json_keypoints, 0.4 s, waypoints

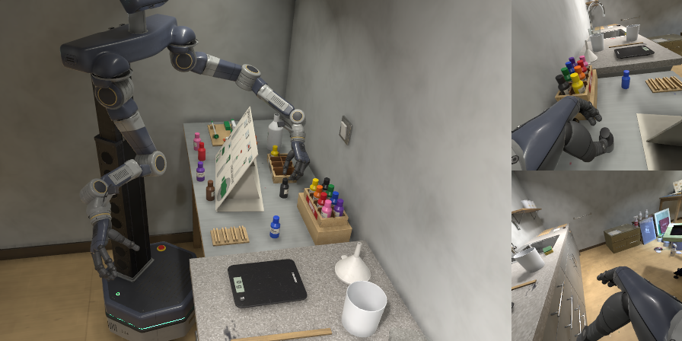R 358 -560 141, 76 7 -64, 9 -100 0, 96, tips 15 -12 123, 21 106 124, 4 106 125, -13 107 122, -28 104 102. L 602 164 107, -25 -37 -89, -82 57 0, 33, tips 15 -25 124, 23 -72 125, 6 -73 125, -10 -40 66, -21 -39 59. Base. Camera 1037 -1272 1067, -32 78 -54, 91 41 6
{"right": {"points": [266.8, -568.0, 218.0, 353.2, -502.1, 140.9, 363.6, -617.7, 141.0], "thumb": [15.0, -12.1, 123.1], "index": [21.1, 105.7, 124.2], "middle": [4.0, 106.3, 125.3], "ring": [-12.5, 106.7, 121.6], "little": [-28.1, 104.4, 102.2]}, "left": {"points": [632.6, 208.4, 214.3, 580.2, 178.9, 107.1, 623.9, 149.0, 107.1], "thumb": [15.3, -24.6, 124.3], "index": [23.4, -72.4, 125.3], "middle": [6.1, -72.5, 125.1], "ring": [-9.8, -40.1, 65.7], "little": [-21.2, -38.9, 59.0]}, "base": [0.0, 0.0, 0.000]}

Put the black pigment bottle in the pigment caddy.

{"right": {"points": [266.7, -568.3, 217.9, 353.2, -502.4, 140.8, 363.5, -617.9, 140.9], "thumb": [14.9, -12.0, 123.1]}, "left": {"points": [626.6, 197.2, 191.4, 575.7, 171.6, 82.7, 617.5, 141.2, 82.6], "thumb": [15.3, -23.2, 124.0], "index": [23.4, -70.1, 125.3], "middle": [6.1, -70.7, 125.1], "ring": [-9.9, -40.1, 65.7], "little": [-21.2, -39.2, 59.8]}, "base": [0.1, 0.0, 0.000]}
